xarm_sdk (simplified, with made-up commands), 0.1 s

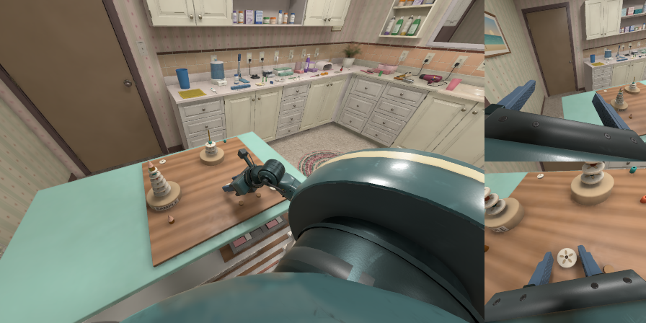R 423 -308 907, 72 15 -68, 21 -98 0, 48. L 338 367 1315, 93 -35 -7, -35 -86 -38, 110. Base. Head -43 40. Camera 92 -58 1362, 56 -52 -64, -68 -73 0
right.set_servo_cartesian([423.0, -308.3, 906.7, 179.8, -47.4, 12.1])
right.set_gripper_position(374)
left.set_servo_cartesian([338.1, 367.5, 1315.0, -100.5, -67.4, -101.0])
left.set_gripper_position(850)
base.move(0.0, 0.0, 0.0)
head.move(-43.1, 40.0)

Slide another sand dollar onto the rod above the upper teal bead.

right.set_servo_cartesian([424.5, -307.6, 895.2, 179.8, -47.4, 12.1])
left.set_servo_cartesian([337.6, 367.2, 1315.0, -100.5, -67.4, -101.1])
base.move(-0.1, -0.1, 0.0)
